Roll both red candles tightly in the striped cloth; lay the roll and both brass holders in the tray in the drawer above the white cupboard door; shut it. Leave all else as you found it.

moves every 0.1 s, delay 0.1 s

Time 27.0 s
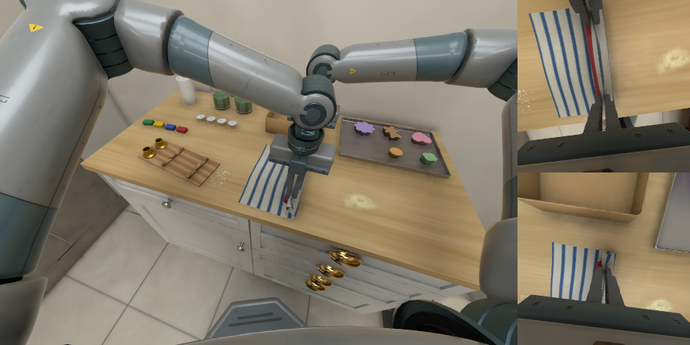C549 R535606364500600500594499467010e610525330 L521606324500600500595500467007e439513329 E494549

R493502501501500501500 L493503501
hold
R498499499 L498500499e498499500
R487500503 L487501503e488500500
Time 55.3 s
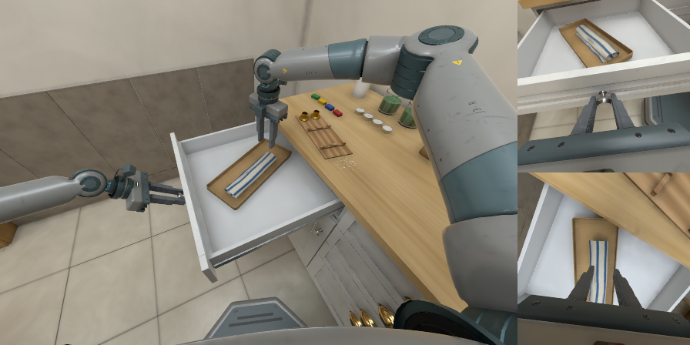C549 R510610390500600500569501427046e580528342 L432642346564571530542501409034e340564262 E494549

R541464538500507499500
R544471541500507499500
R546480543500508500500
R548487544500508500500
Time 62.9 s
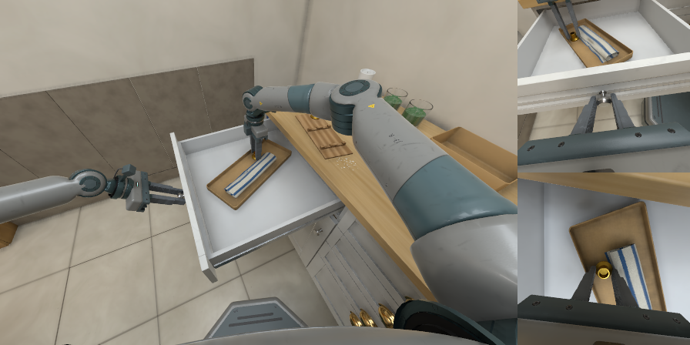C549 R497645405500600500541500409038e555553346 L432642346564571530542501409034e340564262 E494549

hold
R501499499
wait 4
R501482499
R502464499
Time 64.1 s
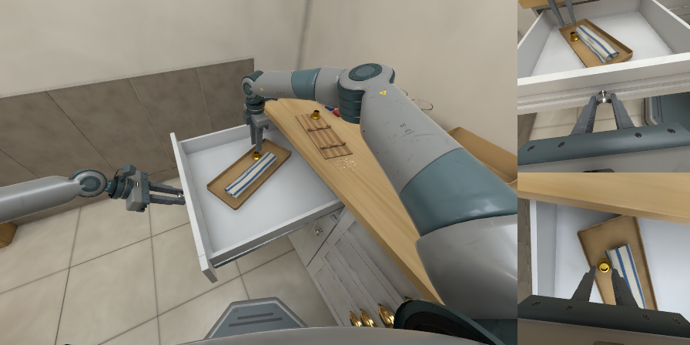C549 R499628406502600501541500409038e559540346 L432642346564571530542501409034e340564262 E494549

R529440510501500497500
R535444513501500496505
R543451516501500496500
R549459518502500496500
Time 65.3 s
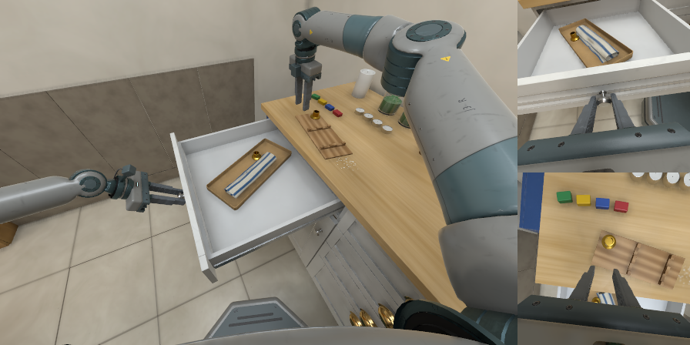C549 R550596427514599506541500409043e574529344 L432642346564571530542501409034e340564262 E494549

R541496514501500498500
R523497507
R508498502
R503499499
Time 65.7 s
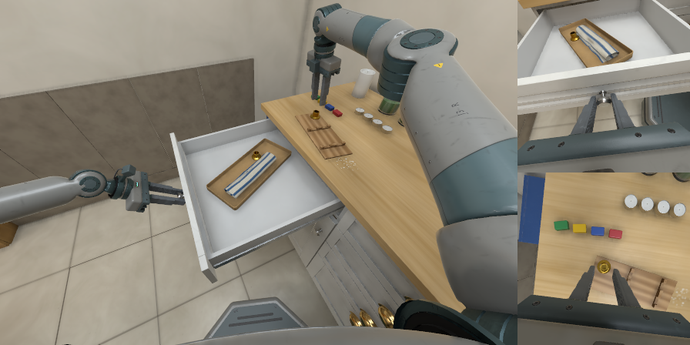C549 R563595432515599506542500409043e572531344 L432642346564571530542501409034e340564262 E494549

hold
hold
hold
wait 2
R501499496
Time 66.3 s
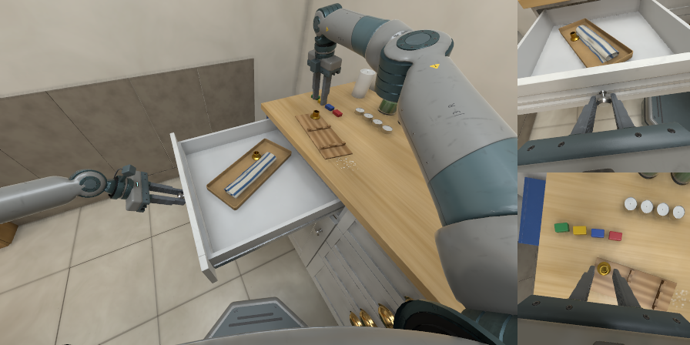C549 R563595433516599507542500409043e572531344 L432642346564571530542501409034e340564262 E494549

hold
R501499496
hold
hold
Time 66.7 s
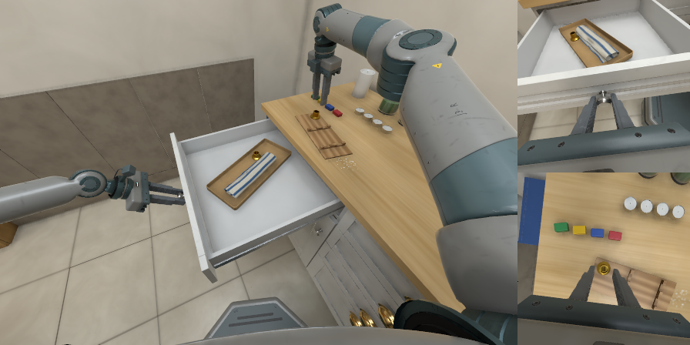C549 R563595432516599507541500409043e573531344 L432642346564571530542501409034e340564262 E494549

R500510496
R500522494
R500531494
R501531495
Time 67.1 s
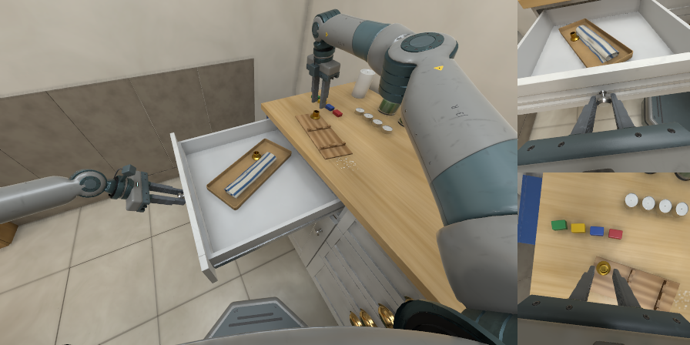C549 R563601431516599507541499409043e576533344 L432642346564571530542501409034e340564262 E494549

R500526497
R501520497
R501512497
hold
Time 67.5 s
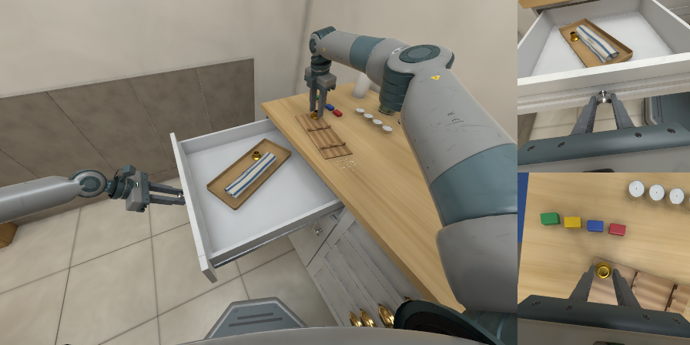C549 R563610431516599507541500409043e577537344 L432642346564571530542501409034e340564262 E494549

hold
R500499498500500500460
R500499498500500500460
R500499498500500500466
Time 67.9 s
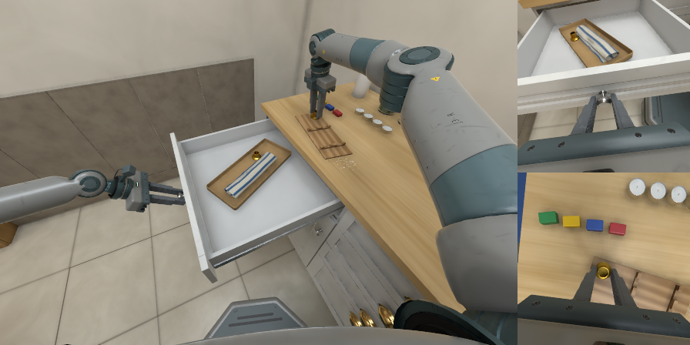C549 R563610431516599507541499409026e577537344 L432642346564571530542501409034e340564262 E494549

hold
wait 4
R499483497e493492499
R493468496e489483498
R477461492
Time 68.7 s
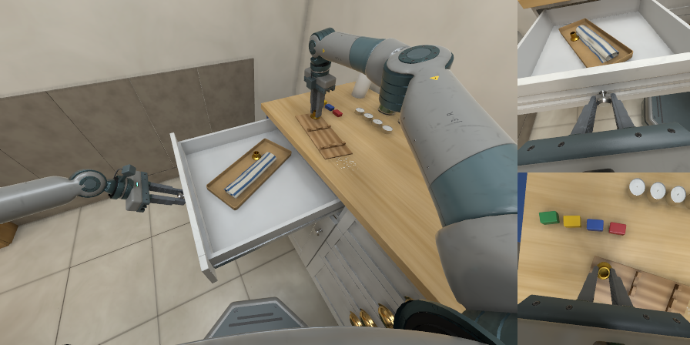C549 R562606431516599507541500409026e577534344 L431642346564571530542501409034e340564262 E494549

R459469487
R445482483
R439492482
R437499481
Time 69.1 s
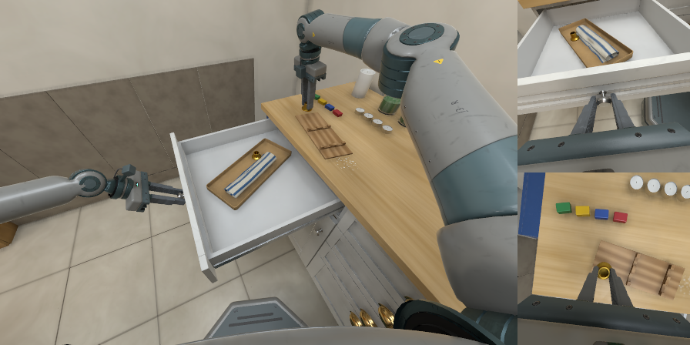C549 R545598427516598507541500409026e570528344 L432642346564571530542501409034e340564262 E494549

R437501481
R437502481
R438505482
R444517483
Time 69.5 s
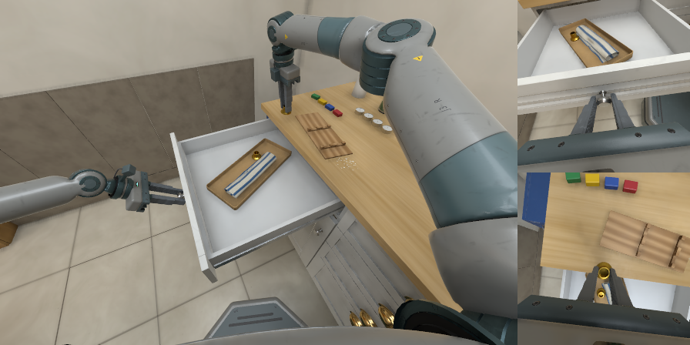C549 R523599421516598507541499409026e559528344 L432642346564571530542501409034e340564262 E494549

R452531486
R468547490
R481557494501500501500
R492563496
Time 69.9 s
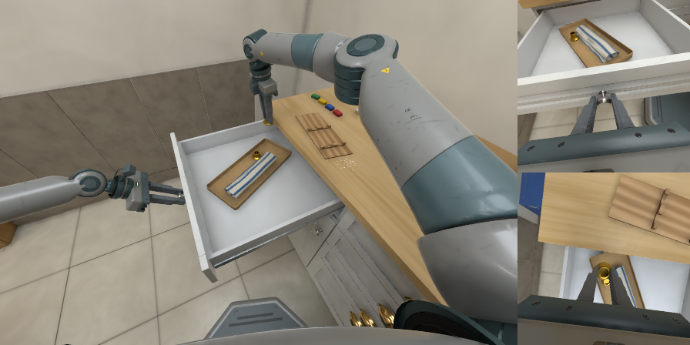C549 R509613417516598506541499409026e551536345 L432642346564570530541501409034e340564262 E494549

R497564497
R499563497
R500559498
R500547498
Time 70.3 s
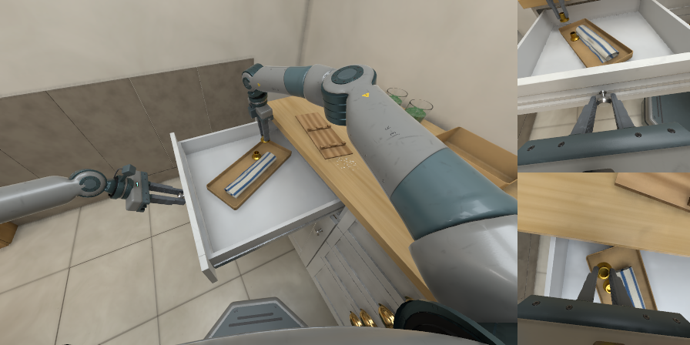C549 R508636417516599507541500409026e548549346 L432642346564571530542501409034e340564262 E494549

R501533498500500500512
R501517498
hold
hold
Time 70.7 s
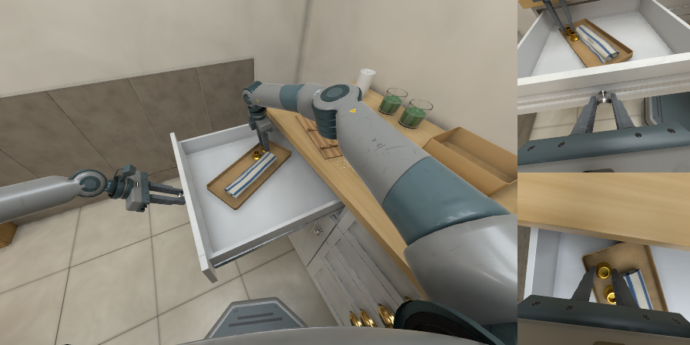C549 R508645417516599507541499409038e546556345 L432642346564571530542501409034e340564262 E494549

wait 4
R502498499
hold
hold
hold
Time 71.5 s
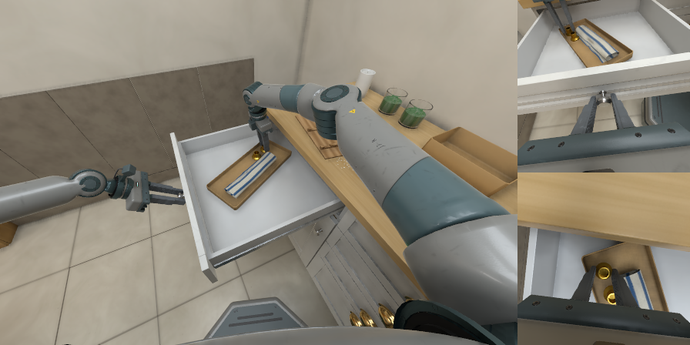C549 R508645417516599507541500409038e546556345 L432642346564571530542501409034e340564262 E494549

hold
R501482498
R501465498e502477500
R501446499
R502438498
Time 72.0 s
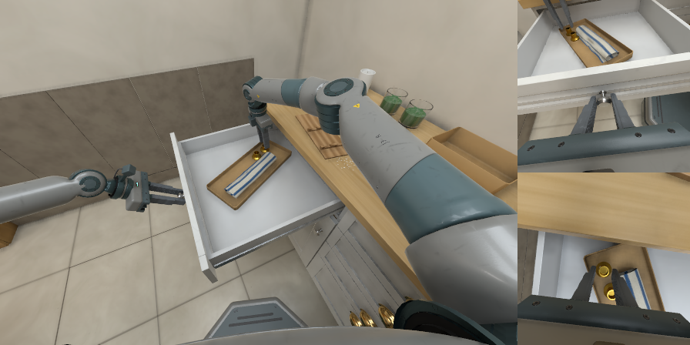C549 R508636417516598507541500409038e548548346 L432642346564571530542501409034e340564262 E494549

R502433497
R504433494 L503499498
R510435488 L508499501
R517440480 L515499505
